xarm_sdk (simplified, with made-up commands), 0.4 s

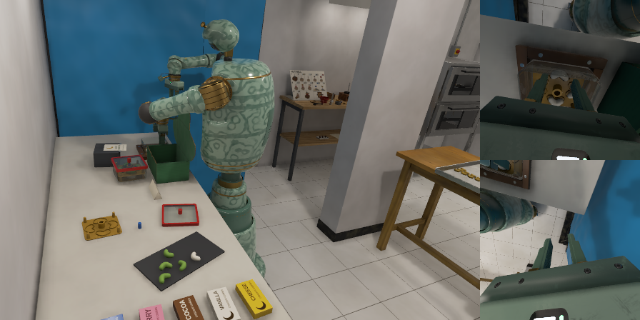R 422 -340 219, 1 0 -100, 88 -48 0, 31. L 397 -99 44, 0 0 -100, -49 87 0, 46. Base. Camera -213 1455 715, 11 -91 -40, -98 -16 10
right.set_servo_cartesian([422.0, -339.7, 219.3, 179.8, -0.3, 61.3])
right.set_gripper_position(240)
left.set_servo_cartesian([397.3, -98.7, 43.5, 180.0, 0.1, -150.4])
left.set_gripper_position(355)
base.move(0.0, 0.0, 0.0)

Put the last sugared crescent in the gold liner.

right.set_servo_cartesian([421.8, -339.7, 219.4, 179.8, -0.3, 61.3])
left.set_servo_cartesian([400.1, -79.8, 130.3, 180.0, 0.1, -150.4])
left.set_gripper_position(373)
base.move(-0.1, 0.2, 0.0)
